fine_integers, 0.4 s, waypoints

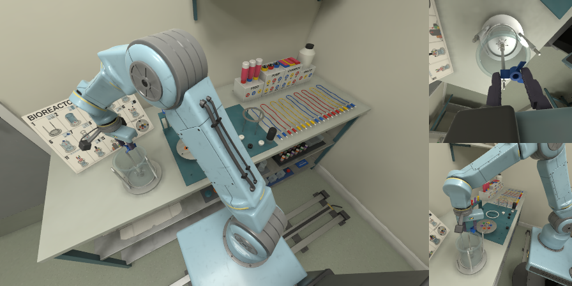R 501 276 235, 0 0 -100, -74 -68 0, 33. Base. Camera 9 151 711, 56 -28 -78, -45 -89 0
50123,27616,23455,28768,-12607,48,3275,0,0,0

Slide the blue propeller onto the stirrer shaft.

50787,29612,23625,28815,-12629,70,2794,6,11,0
